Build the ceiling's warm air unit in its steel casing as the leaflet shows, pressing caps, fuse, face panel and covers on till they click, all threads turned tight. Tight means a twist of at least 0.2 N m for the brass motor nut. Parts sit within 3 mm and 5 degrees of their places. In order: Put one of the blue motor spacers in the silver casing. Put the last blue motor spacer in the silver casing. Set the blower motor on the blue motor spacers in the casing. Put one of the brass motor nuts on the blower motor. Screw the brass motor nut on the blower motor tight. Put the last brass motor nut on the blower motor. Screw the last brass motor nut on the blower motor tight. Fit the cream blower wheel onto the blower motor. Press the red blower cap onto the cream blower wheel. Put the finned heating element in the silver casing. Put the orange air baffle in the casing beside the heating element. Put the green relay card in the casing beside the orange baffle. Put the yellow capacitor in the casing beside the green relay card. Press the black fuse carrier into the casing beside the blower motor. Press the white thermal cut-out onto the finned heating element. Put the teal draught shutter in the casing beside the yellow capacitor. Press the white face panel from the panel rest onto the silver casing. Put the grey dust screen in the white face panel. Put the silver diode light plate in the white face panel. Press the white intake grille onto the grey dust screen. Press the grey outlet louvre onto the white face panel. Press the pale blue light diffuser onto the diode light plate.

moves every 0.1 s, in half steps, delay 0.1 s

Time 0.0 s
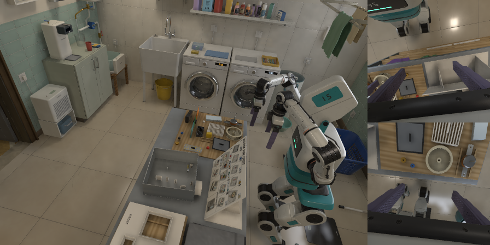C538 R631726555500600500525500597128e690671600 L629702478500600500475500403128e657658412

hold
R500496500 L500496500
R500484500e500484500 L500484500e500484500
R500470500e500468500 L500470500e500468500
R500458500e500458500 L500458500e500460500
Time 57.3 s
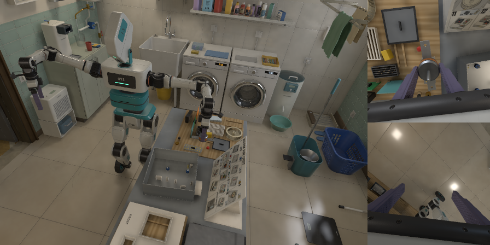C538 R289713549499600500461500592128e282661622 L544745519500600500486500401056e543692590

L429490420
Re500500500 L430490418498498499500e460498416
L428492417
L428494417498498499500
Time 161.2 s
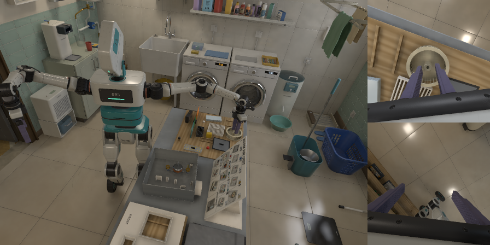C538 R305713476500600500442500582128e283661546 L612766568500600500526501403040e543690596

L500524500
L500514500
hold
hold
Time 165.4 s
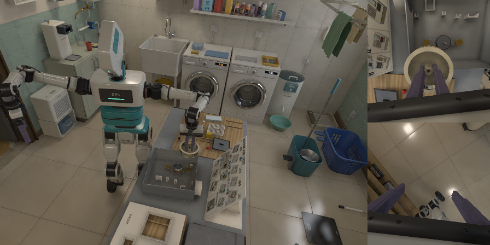C538 R305713476499600500442500582128e283661546 L522742491500600500400500502021e544694560

L441518449500510500500e479504437
L459524465497504501500e485510463
L482532484e495512488
L496526495
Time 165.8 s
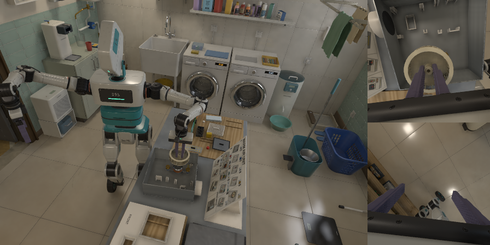C538 R305713476499600500442500582128e283661546 L509746480500600500401500512021e539697546

L500512500500500500500
hold
hold
L500502500
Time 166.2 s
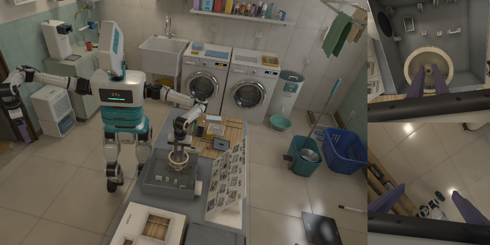C538 R305713476500600500442500582128e283661546 L509750479500600500401500512021e539698546

L500506500
L502510501
L502510501
L502510501
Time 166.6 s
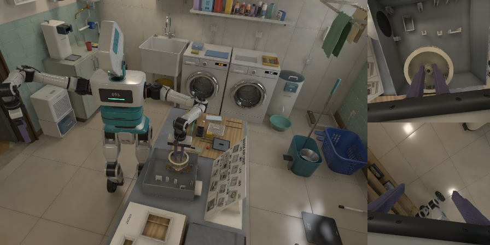C538 R305713476500600500442500582128e283661546 L509751479500600500401500512021e539698546

L500510500
L500512500
L500512500
L500510500
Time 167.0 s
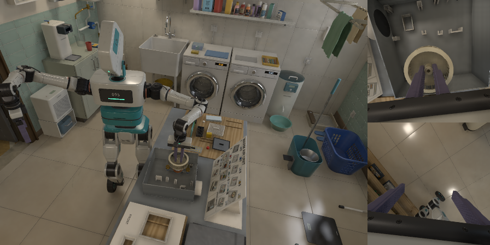C538 R305713476500600500442500582128e283661546 L509754479500600500401500512021e540698547

L500510500502500501500
L500512500
L500512500
L500510500
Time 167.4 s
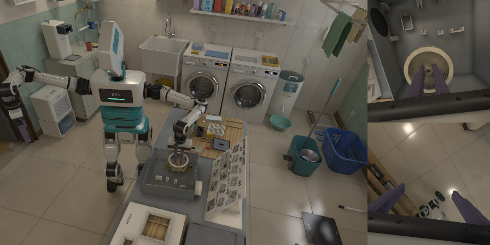C538 R305713476500600500442500582128e283661546 L509756479500600501401500512021e539699546

L500510500
L500510500
L499510502
L499510502
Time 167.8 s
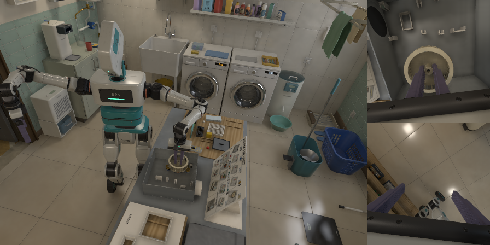C538 R305713476500600500442500582128e283661546 L509759479500600501401500512021e539700547

L500512500
L500512500
L500510500
L500510500
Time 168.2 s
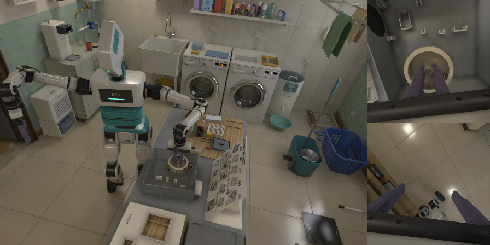C538 R305713476500600500442500582128e283661546 L509762479500600501401500512021e540700547

L500510500
L500506500
hold
L500500500
hold
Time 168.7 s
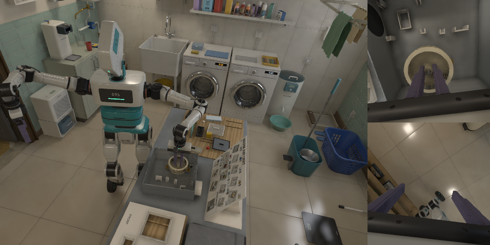C538 R305713476500600500442500582128e283661546 L509763479500600500401500512021e540701547

hold
L500502500500500500517
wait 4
L500500500
L500494500
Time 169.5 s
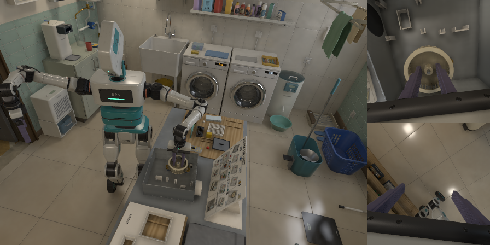C538 R305713476500600500442500582128e283661546 L509763479500600501401500512038e540701547

L500478500
L500462500
L503448504
L511442510
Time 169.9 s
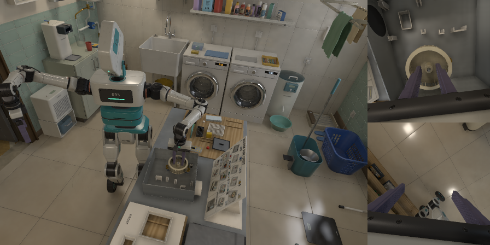C538 R305713476500600500442500582128e283661546 L509758479500600500401500512038e540700547

L523448521500496500500
L534460534500490500500
L546472546500476500500
L558482557500462500500
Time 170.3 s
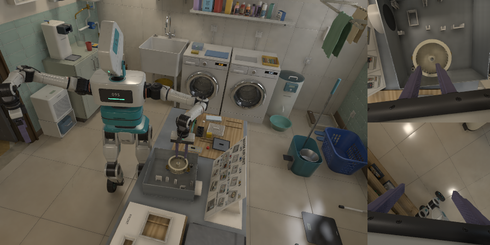C538 R305713476500600500442500582128e283661546 L514747484500600500400500509038e541697551

L567496566500444500500
L571504571500430500500
L569508570502424501500
L567510566502422501500
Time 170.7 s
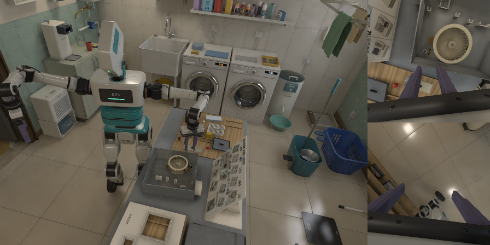C538 R305713476500600500442500582128e283661546 L528746497500600499405500469038e545693570

L565512566502422501500
L566514568501424498500e492486575
L569518570501428498500e488486570
L569524570500436500500e484486569
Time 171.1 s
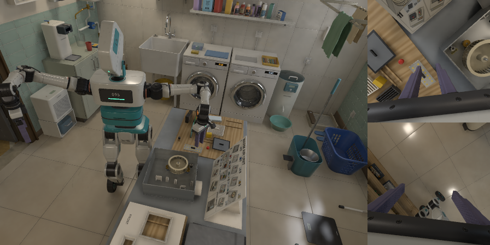C538 R305713476500600500442500582128e283661546 L542748512500600500439500421038e544688587

L565532566500454500500e484486557
L555538554501470498500
L540546539501484498500
L527550526
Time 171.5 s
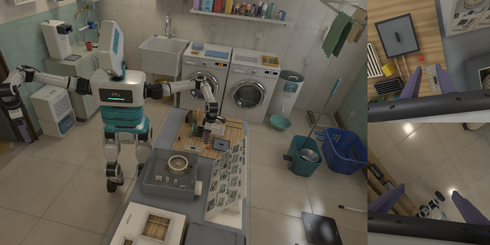C538 R305713476500600500442500582128e283661546 L558756527500600500474500403038e541685601

L513544514
L504532505500500500500
L500516500
hold
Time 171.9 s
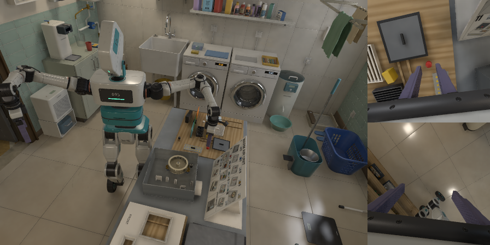C538 R305713476500600500442500582128e283661546 L560764530500600500475500403038e540685602

hold
L500504500
L500520500
L500536500
